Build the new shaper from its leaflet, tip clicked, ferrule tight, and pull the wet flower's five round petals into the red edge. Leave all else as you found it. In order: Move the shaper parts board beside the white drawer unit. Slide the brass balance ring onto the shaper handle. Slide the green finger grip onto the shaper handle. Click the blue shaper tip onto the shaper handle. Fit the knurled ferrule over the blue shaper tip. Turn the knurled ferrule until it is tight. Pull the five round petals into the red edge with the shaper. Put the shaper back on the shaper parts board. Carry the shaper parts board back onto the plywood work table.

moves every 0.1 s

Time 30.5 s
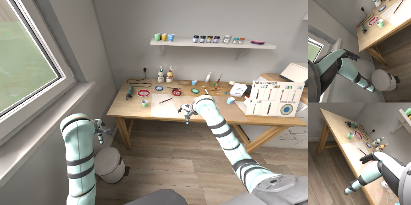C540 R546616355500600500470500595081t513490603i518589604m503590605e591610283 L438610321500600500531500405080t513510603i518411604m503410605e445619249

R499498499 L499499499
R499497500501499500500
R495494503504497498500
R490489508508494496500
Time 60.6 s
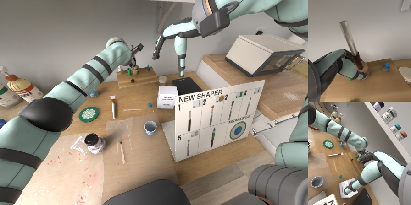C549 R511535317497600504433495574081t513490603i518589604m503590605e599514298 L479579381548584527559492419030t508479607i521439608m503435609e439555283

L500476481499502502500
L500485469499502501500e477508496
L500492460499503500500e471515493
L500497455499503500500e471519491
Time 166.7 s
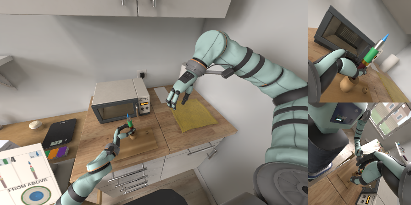C540 R522559320500600500413500450033t513516605i520562605m505563605e603541309 L474609328584507554554500416005t513469605i518452603m503450602e410620225

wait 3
Lt500491497i500503499m500505498
Lt500501500i500501500m500501500
Li500499500m500499500
Lt500501500i500498500m500498500
Lt500501500i500497500m500498500
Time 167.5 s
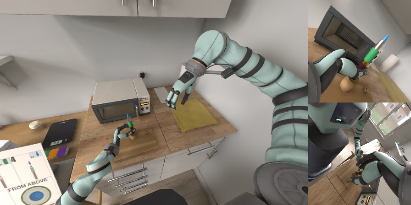C540 R522559320500600500413500450033t513516605i520562605m505563605e603541309 L474609328584507554554500416010t513472606i519450603m503448602e410620225

Lt500502500i500497500m500497500
Lt500511499i500490501m500491501
Lt500510499m500491502
Lt500507499i499493501m500494502
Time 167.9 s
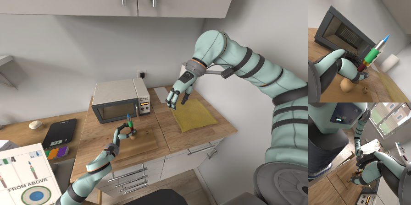C540 R522559320500600500413500450033t513516605i520562605m505563605e603541309 L474609328584507554554500416027t513480605i519441604m503440604e410620225

Li499498501m500499502
L499498499i499501501
L497498498
L495498498i500501500
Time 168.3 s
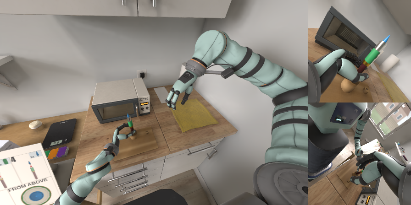C540 R522559320500600500413500450033t513516605i520562605m505563605e603541309 L473609328584507554554500416028t513481604i518441605m503440605e410620224

L495498498
L496498498
L498499499
hold
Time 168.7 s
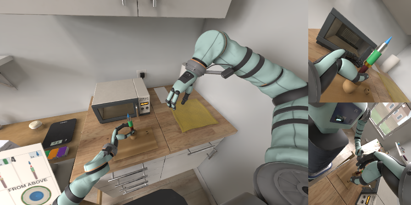C540 R522559320500600500413500450033t513516605i520562605m505563605e603541309 L472609328584507554554500416028t513482604i518441605m503440605e409620224

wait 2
Lt501490500i501506500m500506501
Lt501487499i501510498m500511497
Lt501486499i500511498m501511496
Lt501485498i499511497m501511495
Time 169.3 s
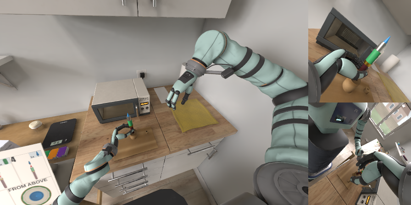C540 R522559320500600500413500450033t513516605i520562605m505563605e603541309 L472609328584507554554500416014t513474605i519448604m503448604e409620224

Lt501483496i499510497m501510495
Lt501481494i499511496m500510494
Lt500480494
Li499509496
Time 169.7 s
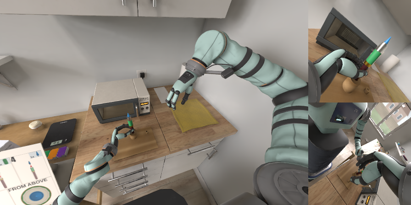C540 R522559320500600500413500450033t513516605i520562605m505563605e603541309 L472609328584507554554500416010t513474606i518450604m503452601e409620224

Lm501508496
hold
hold
R492500500500493500500t500502500i500499500
